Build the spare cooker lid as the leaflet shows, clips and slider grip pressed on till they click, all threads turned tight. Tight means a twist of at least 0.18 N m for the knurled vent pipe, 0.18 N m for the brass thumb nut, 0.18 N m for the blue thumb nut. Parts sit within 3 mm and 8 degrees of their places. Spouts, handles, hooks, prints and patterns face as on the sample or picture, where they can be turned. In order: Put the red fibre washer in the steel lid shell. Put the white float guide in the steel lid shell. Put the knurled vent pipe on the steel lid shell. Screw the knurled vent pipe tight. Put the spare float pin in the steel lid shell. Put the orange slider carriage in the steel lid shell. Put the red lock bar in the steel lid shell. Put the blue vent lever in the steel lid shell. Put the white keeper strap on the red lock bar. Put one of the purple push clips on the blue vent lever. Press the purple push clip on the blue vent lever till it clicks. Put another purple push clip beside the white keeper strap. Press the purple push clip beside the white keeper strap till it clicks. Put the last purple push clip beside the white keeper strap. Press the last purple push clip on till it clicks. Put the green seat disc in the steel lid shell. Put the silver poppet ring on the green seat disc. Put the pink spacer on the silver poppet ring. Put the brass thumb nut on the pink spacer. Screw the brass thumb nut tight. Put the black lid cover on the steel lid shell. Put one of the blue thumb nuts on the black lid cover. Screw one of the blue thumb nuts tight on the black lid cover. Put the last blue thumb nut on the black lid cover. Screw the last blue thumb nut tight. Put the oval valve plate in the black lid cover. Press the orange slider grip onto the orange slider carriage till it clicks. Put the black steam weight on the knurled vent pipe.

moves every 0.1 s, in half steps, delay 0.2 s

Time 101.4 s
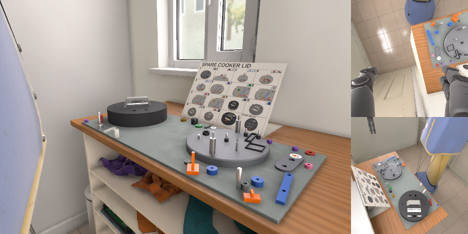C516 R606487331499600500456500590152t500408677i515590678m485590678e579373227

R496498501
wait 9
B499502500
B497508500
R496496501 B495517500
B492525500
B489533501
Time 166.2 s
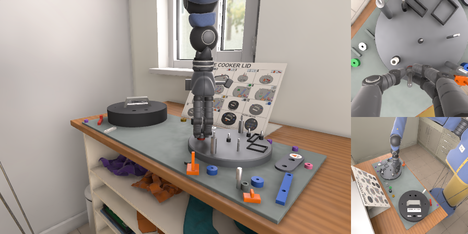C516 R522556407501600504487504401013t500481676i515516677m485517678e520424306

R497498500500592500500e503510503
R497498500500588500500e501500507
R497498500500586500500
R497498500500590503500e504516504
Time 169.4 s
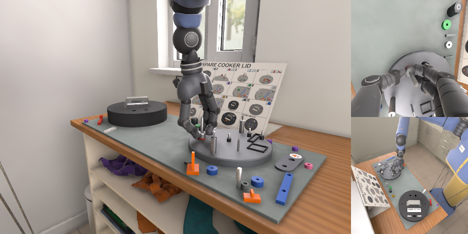C516 R521556407516598513576480562017t500479676i515518678m485519678e521440294

R503492500500416500500e492498469
R501494501500416500500t500499500e494496479
R501492501497414500500
R501494501493410498500
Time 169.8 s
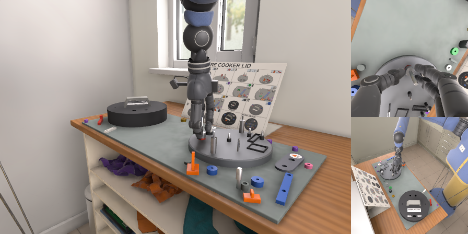C516 R522555406506598519529480593021t500478676i515521678m485521678e520440287

R501496504489406497500e507476543
R500498506487404495500
R498496507487402493500t500499500e505460567
R497498503489400488500
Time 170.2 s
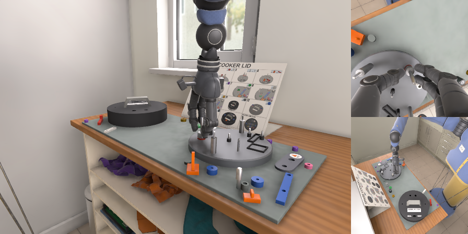C516 R522554406495599515464484592022t500477676i515521678m485521678e520436291

R498494504492398486500
R496496504492398486500e499466548
R496496501495402486500e499480531
R494496503499406487500
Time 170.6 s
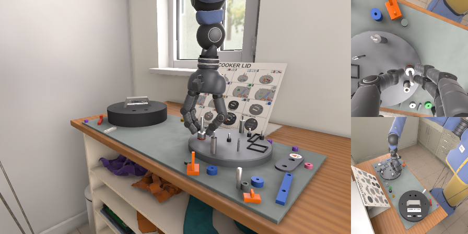C516 R523554407495600503410494543022t500477676i515521678m485521678e521428304

R497498500500406492500
R497498500500406494500
R497496503500406497500e496486496
R497496503500406500500
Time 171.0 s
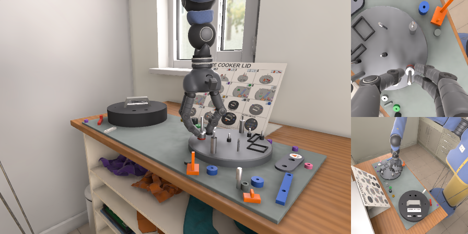C516 R522554407503600501404503473022t500476676i515521678m485521678e520424308

R497498503500406500500e496486498
R497498503500406500500
R496496501500406500500e496486501
R496496501497404500500
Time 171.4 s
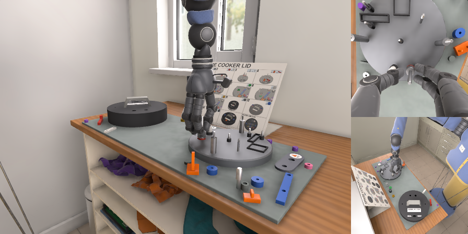C516 R522554408502600503445504417022t500476676i515521678m485521678e519420308

R496496501494402500500e494474528
R496498504492400497500
R494498503489398494500
R493498501487396493500e489462555
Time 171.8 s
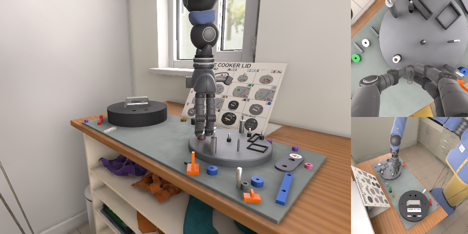C516 R522554408500600502514502401022t500476676i515521678m485521678e518415311

R493500501488394490500
R493504501489394486500
R493508496493396484500e490476518
R493506496496406487500e492480500
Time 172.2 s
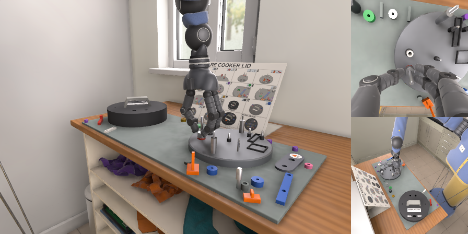C516 R522554408506600496580492440022t500476676i515521678m485521678e515406322

R496502498499444493500e496492493
R497500500500482497500
hold
hold
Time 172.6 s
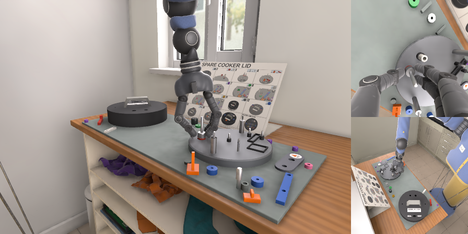C516 R521556407517599500599483499023t500476676i515521678m485521678e513402324

R497496503500524503500t500504500i500496500m500495500e522548477
R497496503501550507500e535586464
R501500501503578511500i500496500
R504498502507598513500t500504500i500496500m500501500
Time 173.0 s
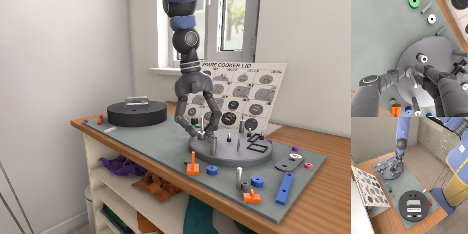C516 R521556408516599499598484493021t500477676i515521678m485521678e515405323

R503496503510608513500t500501500i500499500m500499500
R500498500511608512500t500505498i500498499m500496498
R501498499511606509500t500508497i500495498m500493498
R499498499511602506500t500509496m500492497e507540452
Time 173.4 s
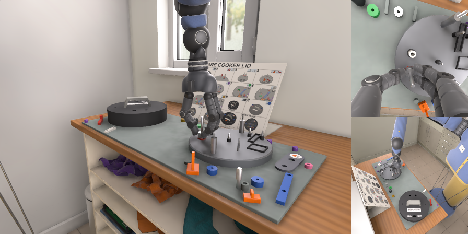C516 R522556408505600496573494432016t500479677i515517678m485519678e519417316

R499498499510598502500t500509497i500494498
R497498500506596500500
R499496501503594500500m500494498e505524485
R499498501501590499500
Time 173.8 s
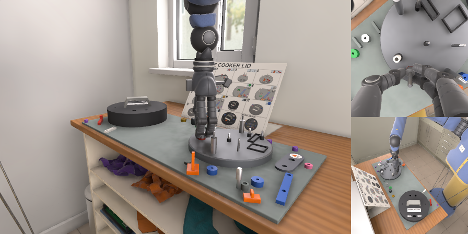C516 R522556408500600503505503400014t500480676i515516677m485517677e521426307

R497498500501588499500e500502503
R497498500500588500500
R497496500500590500500e503508506
R497498500500594500500
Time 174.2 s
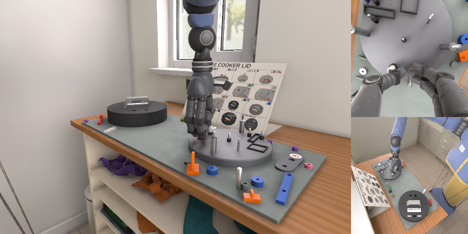C516 R522556408503600503441504420013t500481676i515516677m485517677e521428305

R497498500500596503500
R499498499498598507500e504522502
R499498499500600511500
R500498500502604514500
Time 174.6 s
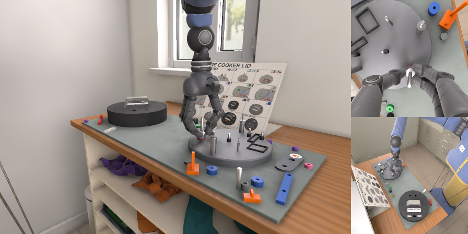C516 R522556407503600501403503477013t500481676i515516677m485517678e522431306

R499500499505604514500i500499500m500490497e503540459
R497500497508602512500
R497500497511600512500t500508497m500488496e495536439
R497500497512598510500
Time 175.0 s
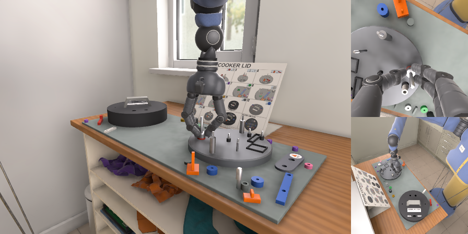C516 R523556407495600503414494550011t500482676i515512676m485520678e522437302

R494502497513596507500
R493502498510594502500m500487496e493536449
R493502498507590502500t500502499i500505502m500490497
R493502501506588500500t500500501e498518486
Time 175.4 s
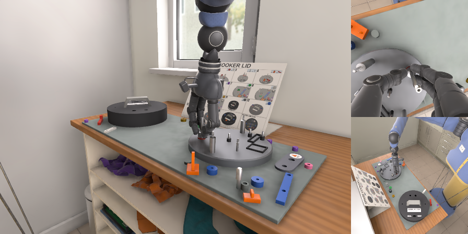C516 R522556407495599516470484594008t500484675i515511676m485519678e521445289

R494504503503588500500
R494504503500586500500i500507503e505504520
R493504501500584500500t500501499i500503501m500492498
R491502503500584500500i500501501m500493498
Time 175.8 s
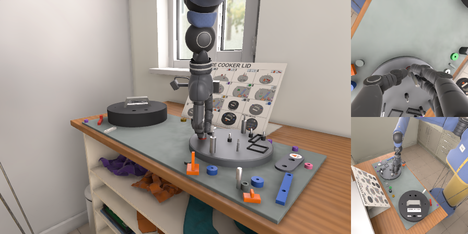C516 R522555407507598519534480592009t500484676i515513677m485518678e520448286

R494502503499582499500t500502499i500502501e510500548
R496504501497556500500
R497502500497524500500
hold
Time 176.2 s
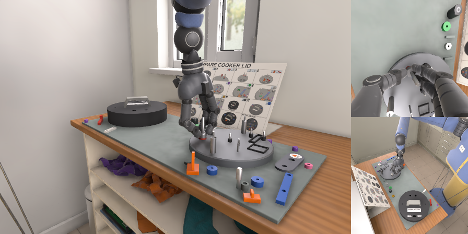C516 R521556407517598512581480554010t500483675i515514677m485517678e522447294

R497498500500500500500
R497498500500498500500
hold
hold
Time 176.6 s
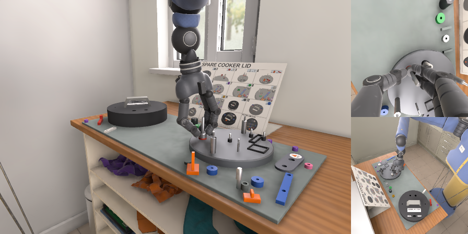C516 R521555407518598510587480545010t500483676i515513677m485517678e522447296

hold
R499500501500492500500i500501501m500495499e497494494
R499500501500482500500t500501500m500498500e496482493
R500498500499468499500t500499500i500501500m500501500e495476486
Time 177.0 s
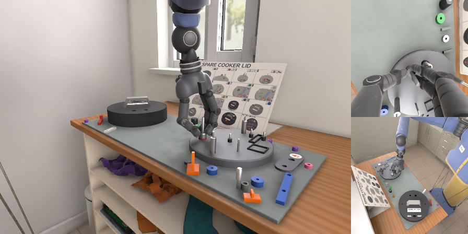C516 R521555407518598510586480546010t500483676i515514677m485517678e522447296

R503496500499456499500t500498500i500502500m500503500e494478479
R503494500499438501500t500497500i500503500m500505500e491480467
R503494500499422501500t500497500i500504500m500505500
R504492499500416500500t500497500e491498462
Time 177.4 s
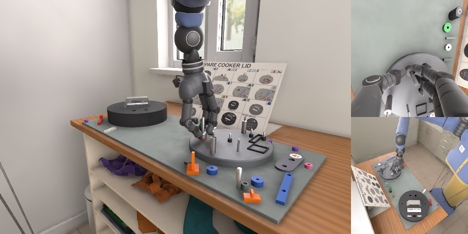C516 R522555407515598514571480568013t500481676i515515677m485517678e521442294

R501492499500414500500e492496471
R501492499500412500500t500499500i500502500e493492481
R501496501494412500500i500503500e500488506
R501494504492410500500t500499500
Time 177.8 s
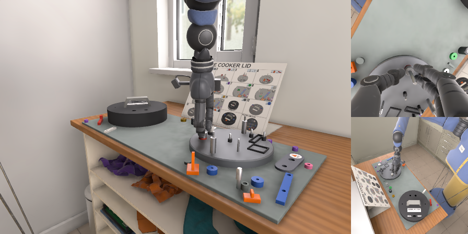C516 R522554407504598519517481597020t500478676i515518677m485521678e520439288

R500498506489408497500e507476548
R500502506489404494500i500501501
R498506504489400491500t500499501i500501501e505468564
R498508504489398488500
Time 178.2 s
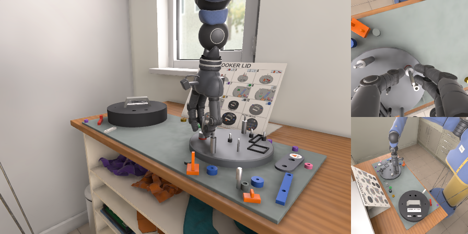C516 R523554407494599512452486587022t500477676i515521677m485521678e520435293

R498506504492410488500
R497504503496448493500
hold
hold
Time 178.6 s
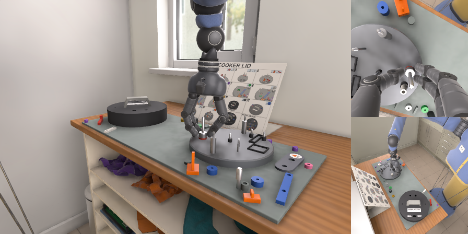C516 R523556408496600502407496537023t500476677i515522678m485521678e521429306

Rt500503500i500498500m500499500
Rt500506500i500495500m500495500
Ri500495500
Rt500501500i500495500m500495500
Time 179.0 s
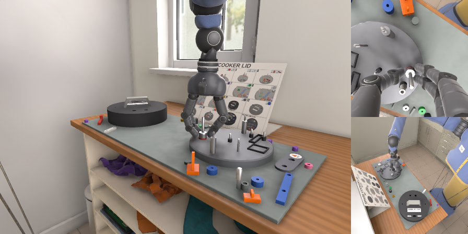C516 R523557407496600502407496535021t500478677i515521678m485521678e521428307

Rt500500499i500495500m500501500
Rt500504498i500498499m500498499
Rt500516494i500491496m500490496
Rt500524490i500486493m500483493
Ri500486494m500484494
Rm500484494
Rt500520491
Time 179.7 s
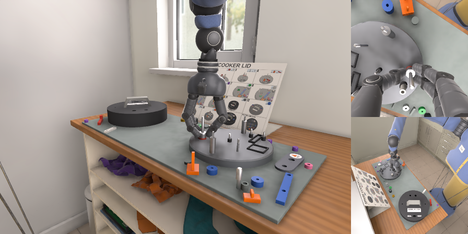C516 R523557408496600502407496535012t500482676i515515677m485518678e521428307

hold
R497500500
R497502500499504499500
R497504500499510499500i500486495m500483494
R497506500500518500500t500523489i500484493m500481492e501508499
R497504500500526500500t500526487i500482492m500478491
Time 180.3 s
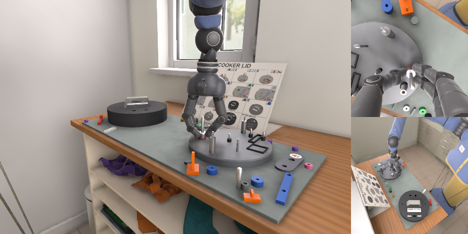C516 R523557408497600501407497537012t500482676i515515677m485518678e521428307

R497504500500532500500t500527486i500481491m500477490
R497504500500534500500t500527487i500481492
R497504500500524500500
hold
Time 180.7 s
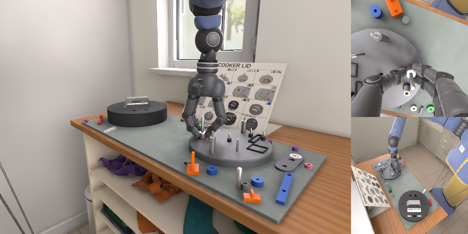C516 R523557407497600502416496555011t500483676i515515677m485518678e521429306

R497502500499504499500
hold
hold
R497504500500508500500
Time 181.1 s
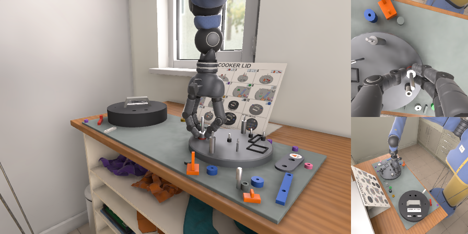C516 R523557407497600502420497560011t500483676i515515677m485518678e521430305

R497504500500512500500
R497502500500510500500
hold
hold
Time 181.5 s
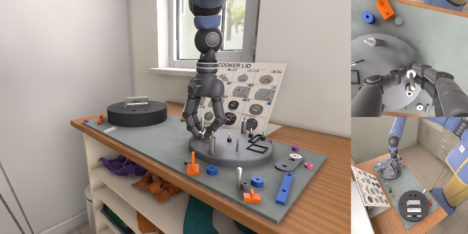C516 R523557407497600503423496564011t500483676i515515677m485518678e521431305

hold
R497498500500500500500
hold
hold
R497498500
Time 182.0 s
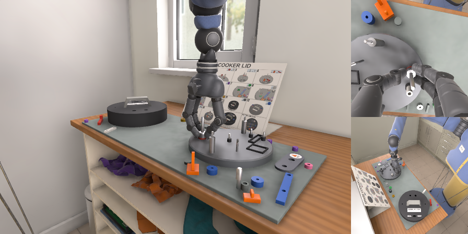C516 R523557407497600503423496564011t500483676i515515677m485518678e521431305

R497496500500500500500
hold
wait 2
R497500500499494499500t500519492i500487495m500483493
R497502500499490499500t500506498i500496499m500495498
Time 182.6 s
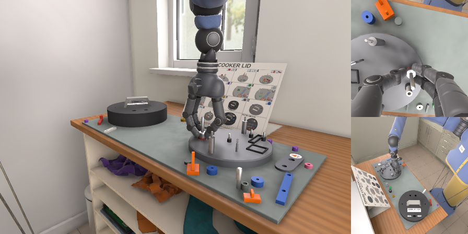C516 R523557407497600503423496564011t500483676i515515677m485518678e521431305

Rt500499500i500501500m500501500
R497498500500498500500t500498500i500502500m500502500
R497484500t500497500i500503500m500503500
R497464500t500497500i500503500m500503500
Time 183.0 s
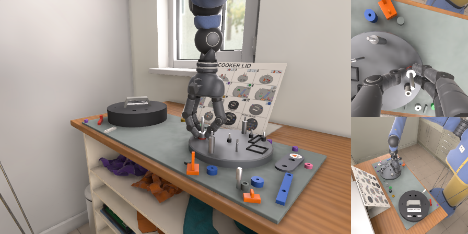C516 R523557407497600502420496560014t500482676i515516677m485519678e521431305

R497438500
R497420494t500498500i500503500m500501500e488460484
R504414469t500498500i500503500e481454460
R513424441499502501500e478462433
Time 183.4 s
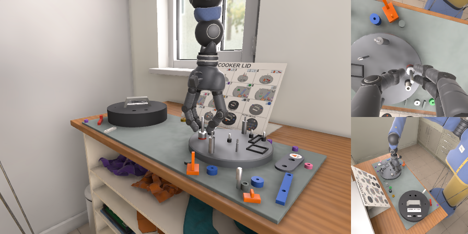C516 R523550407497600503420496560020t500478676i515519677m485522678e520427303

R521460409499504501500i500502500
R524500392499506501500
R526524385e477530392
R526528385500504500500e472530395
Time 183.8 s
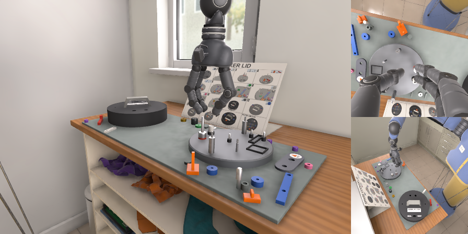C516 R526536395497600503421496561024t500476676i515522677m485523678e516420290

R523526387500504500500e469530400
R521522394500504500500e467530407
R518522409
R515522423499502501500
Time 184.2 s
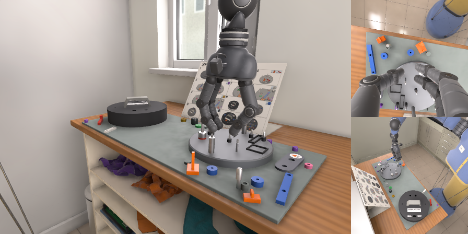C516 R532542370496600503423495563024t500476676i515522677m485523678e509426266

R511520445497502500500
R507518466499502499500
R502510484
hold
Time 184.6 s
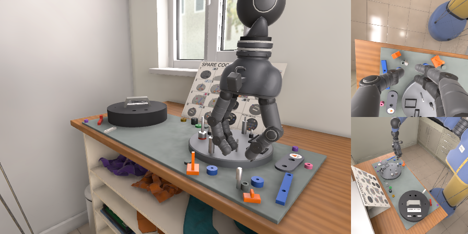C516 R536547353496600504424494565024t500476676i515522677m485523678e504431252

hold
hold
R497514503t500501500m500499500
R496532504t500504499i500498500m500497499e507512507
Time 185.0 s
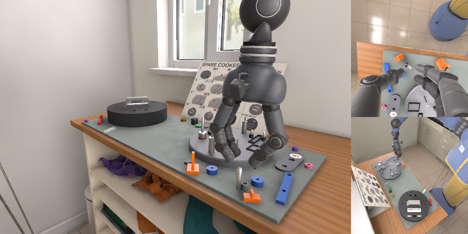C516 R536549350496600503424495565024t500476676i515522677m485523678e503433251

R497536503t500501500i500501500m500499500
R499526501t500504499i500498500m500497499
R496512501t500500501i500498501m500499501
Rt500502500i500499500m500499500
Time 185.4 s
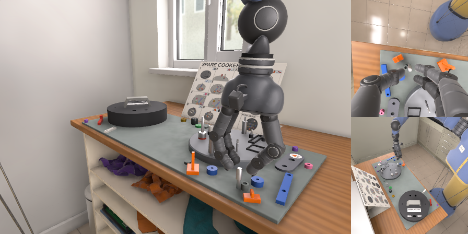C516 R536555351496600503424495565021t500478676i515522677m485521678e504434252

Rt500499501i500499501
Ri500499500
R499498501t500503500i500496500m500496500
Rt500505500i500495500
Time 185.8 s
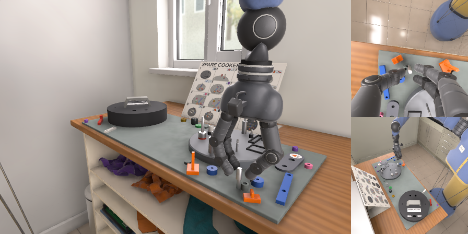C516 R536556351496600503424495565019t500479676i515521678m485520678e504435252

Rt500505500i500495500
Rt500505500i500495500m500496500
Rt500505500i500495500m500496500
Rt500505500i500495500m500496500
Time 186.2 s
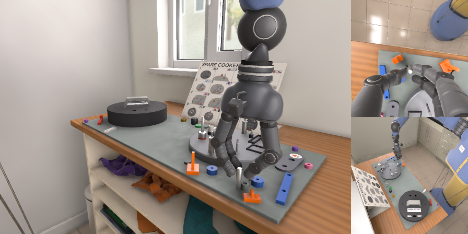C516 R536557351496600503424495565010t500484677i515516678m485517678e504435252

Rt500499500i500499500m500496500
Rm500496500
Rt500499499i500500499m500496500
Rm500495500
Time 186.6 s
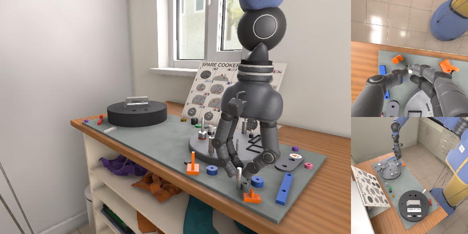C516 R536556351496600503424495565005t500486677i515514679m485512678e504435252

Rt500503499i500497499m500500499
Rt500505499i500494499m500499499
R497494500t500506498i500494498m500499499
R496484501i500494498
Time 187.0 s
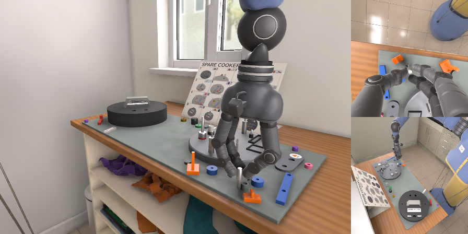C516 R536557351496600503424495565003t500486676i515514678m485508677e504435252

R497470506t500505498m500498499
R497454523i500494498
R496448545
R495454579500500503500e527468563
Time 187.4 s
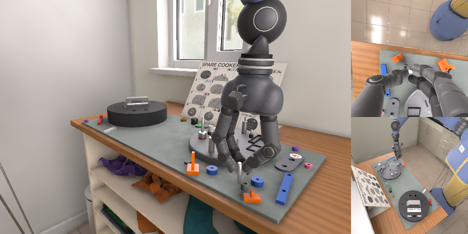C516 R536553351496600503424495565000t500487676i515513678m485507677e504434252

R493466606e537470589
R493476620500500503500e541480604
R492482623500500503500e538486604
R492482623e534488608
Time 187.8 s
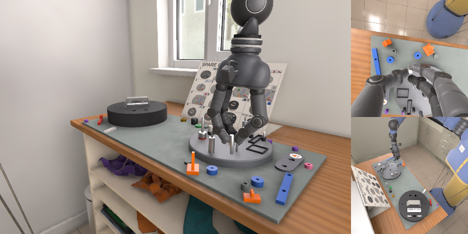C516 R535544370495600503424494565000t500487676i515513678m485507676e509428265

R491480621501500501500e528490608
R490480620503500503500e523492605
R491482616e518496601
R494486602e513500589
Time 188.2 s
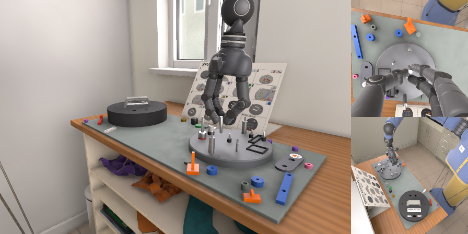C516 R534541396493600503425492565000t500487676i515513678m485507676e517424289

R493490583501500501500e509502574
R494498558
R495504538
R497504520
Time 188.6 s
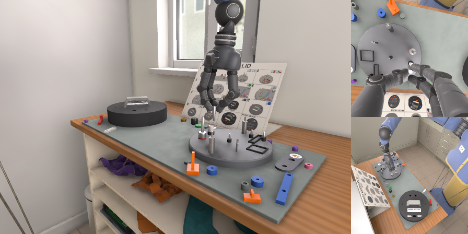C516 R534539417491600504425491565000t500487676i515513678m485507676e520422310

hold
R497496500
hold
R496498498
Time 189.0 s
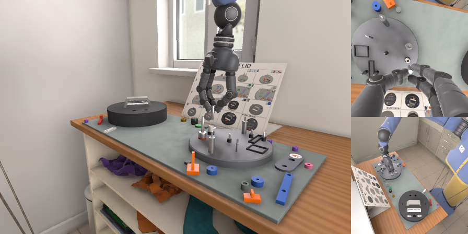C516 R534540421491600504425491565000t500487676i515513678m485507676e520423315

R493504493
R489510486
R489512483
R492508486
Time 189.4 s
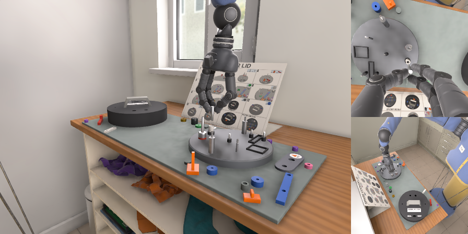C516 R533541419491600504425491565000t500487676i515513678m485507676e521423314

R493504493
Rt500504499i500493497
hold
hold
